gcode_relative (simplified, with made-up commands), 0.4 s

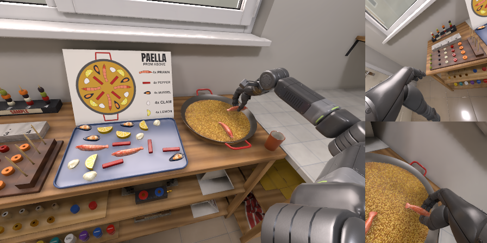R 430 -680 76, 0 0 -100, 91 -41 0, 13, tips 16 32 125, 24 60 125, 7 59 125, -10 43 56, -22 41 51. L 443 399 241, 0 0 -100, -100 0 0, 96, tips 15 12 123, 21 -106 124, 4 -106 125, -13 -107 122, -28 -104 102. Base. Head -39 34. Camera 138 -57 482, 56 -52 -65, -62 -78 10

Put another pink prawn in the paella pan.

T1 G91 G1 X-0.2 Y1.2 Z-24.8 A0.0 B0.0 C1.5 S0.2
